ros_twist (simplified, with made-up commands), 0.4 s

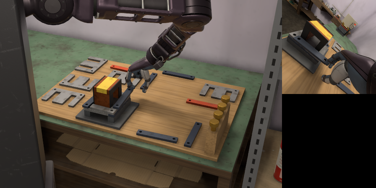R 336 -392 64, 0 0 -100, 55 84 0, 28, tips 12 19 105, 20 60 105, 6 60 106, -8 34 56, -18 32 50. Base. Camera -756 -202 700, 85 -15 -51, -17 -98 1

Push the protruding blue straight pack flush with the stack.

twist: {linear: {x: -0.039, y: 0.025, z: 0.001}, angular: {x: 0.00, y: 0.00, z: 0.00}}
gripper: {position: 0.028}
thumb: {thumb_x: 0.000, thumb_y: 0.000, thumb_z: 0.000}
index: {index_x: 0.000, index_y: 0.000, index_z: 0.000}
middle: {middle_x: 0.000, middle_y: 0.000, middle_z: 0.000}
ring: {ring_x: 0.000, ring_y: 0.000, ring_z: 0.000}
little: {little_x: 0.000, little_y: 0.000, little_z: 0.000}
cmd_vel: {linear: {x: 0.000, y: 0.000}, angular: {z: 0.000}}
